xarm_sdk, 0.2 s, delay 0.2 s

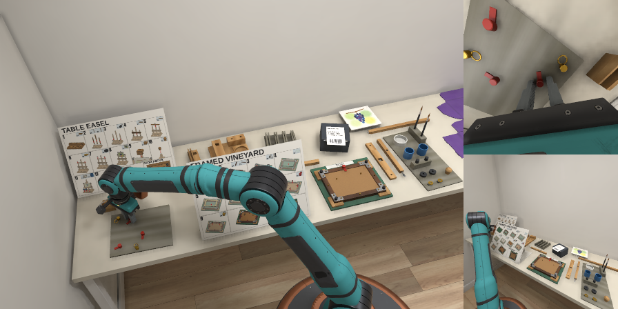R 495 737 803, 0 0 -100, 70 71 0, 24. Base. Camera -475 451 2008, 70 -10 -70, -20 -98 -6
arm.set_servo_cartesian([494.8, 736.6, 802.8, 179.9, 0.3, 135.5])
arm.set_gripper_position(187)
base.move(0.0, 0.0, 0.0)

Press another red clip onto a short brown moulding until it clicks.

arm.set_servo_cartesian([494.4, 736.2, 813.8, 179.9, 0.3, 135.5])
arm.set_gripper_position(0)
